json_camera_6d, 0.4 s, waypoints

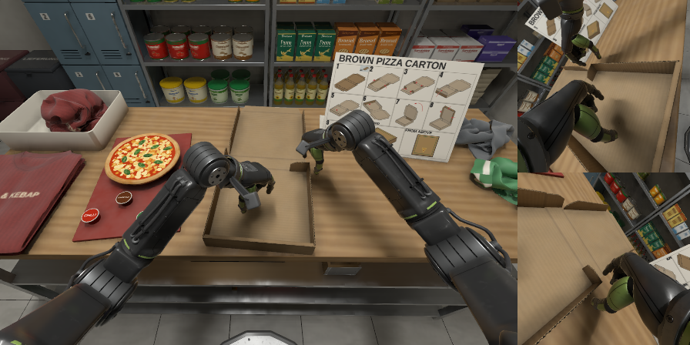R 151 -31 695, 6 64 77, -36 -70 61, 35, tips 15 12 125, 15 81 125, 6 44 74, -10 40 66, -21 39 60. L -4 68 611, 1 66 75, -73 52 -44, 48, tips 15 -3 124, 15 -89 125, 6 -44 74, -10 -41 66, -22 -39 59. Base. Head 0 49. Camera 577, 0 -66 -75
{"right": {"position": [0.151, -0.031, 0.695], "rotation": [-0.931, 0.314, -0.187, -0.360, -0.704, 0.612], "gripper": 0.035, "thumb": [0.015, 0.012, 0.125], "index": [0.015, 0.081, 0.125], "middle": [0.006, 0.044, 0.074], "ring": [-0.010, 0.040, 0.066], "little": [-0.021, 0.039, 0.060]}, "left": {"position": [-0.004, 0.068, 0.611], "rotation": [0.681, 0.547, -0.487, -0.732, 0.517, -0.443], "gripper": 0.048, "thumb": [0.015, -0.003, 0.124], "index": [0.015, -0.089, 0.125], "middle": [0.006, -0.044, 0.074], "ring": [-0.010, -0.041, 0.066], "little": [-0.022, -0.039, 0.059]}, "base": [0.000, 0.000, 0.000], "head": [-0.002, 0.850]}

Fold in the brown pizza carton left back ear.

{"right": {"position": [0.099, 0.009, 0.652], "rotation": [-0.874, 0.388, -0.293, -0.485, -0.658, 0.576], "gripper": 0.035, "thumb": [0.015, 0.012, 0.124], "index": [0.015, 0.081, 0.125], "middle": [0.006, 0.044, 0.074], "ring": [-0.010, 0.040, 0.066], "little": [-0.021, 0.039, 0.060]}, "left": {"position": [-0.052, 0.011, 0.648], "rotation": [0.866, 0.371, -0.337, -0.501, 0.654, -0.567], "gripper": 0.046, "thumb": [0.015, -0.004, 0.125], "index": [0.015, -0.089, 0.125], "middle": [0.006, -0.044, 0.075], "ring": [-0.010, -0.040, 0.065], "little": [-0.021, -0.039, 0.059]}, "base": [0.000, 0.000, 0.000], "head": [0.001, 0.848]}
